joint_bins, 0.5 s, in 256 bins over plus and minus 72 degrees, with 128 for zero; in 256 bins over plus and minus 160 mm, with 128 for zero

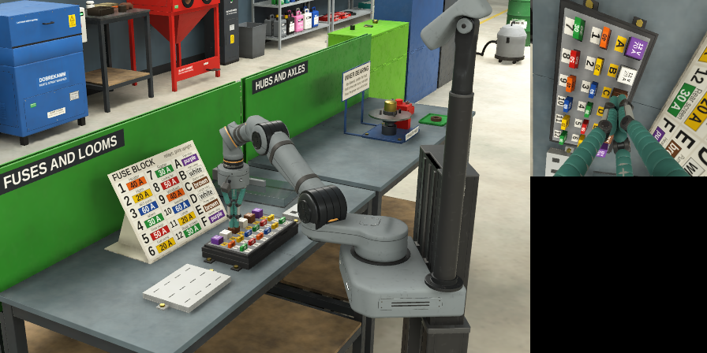R joints 20 43 59 54 -22 79 -22, 436 -489 893, 1 -1 -100, 89 45 0, 2. Torso joints 748. Base. Camera 426 1730 1875, -4 -94 -35, -100 4 0

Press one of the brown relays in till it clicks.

137 122 123 125 125 138 122 0 128 128 128 128
